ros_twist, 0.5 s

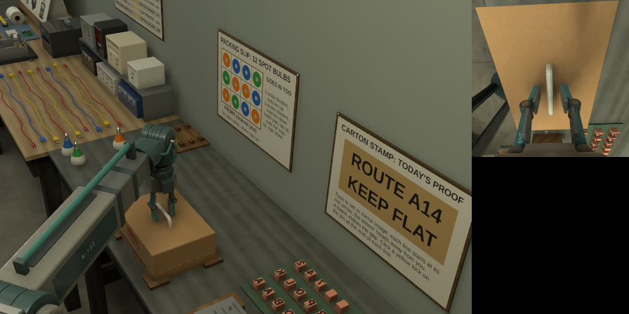R 627 -18 937, 0 0 -100, 77 -64 1, 36. Base. Camera -489 -583 1868, 81 26 -52, 32 -95 2

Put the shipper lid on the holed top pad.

twist: {linear: {x: -0.001, y: 0.000, z: 0.100}, angular: {x: 0.00, y: 0.00, z: 0.00}}
gripper: {position: 0.075}
cmd_vel: {linear: {x: 0.000, y: 0.000}, angular: {z: 0.000}}
